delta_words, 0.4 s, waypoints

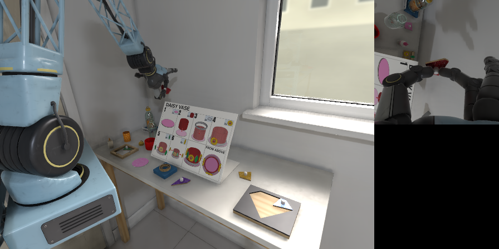R -130 236 1069, 23 65 73, 28 -76 59, 9, tips 0 -18 158, 30 113 166, 0 14 160, -30 113 166. Camera 1326, -2 38 92, 100 6 0

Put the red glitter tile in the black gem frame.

R right 132 up 16 near 97 cw 19 tipleft 8 close 9t500501500i500500500m500498499r500500500
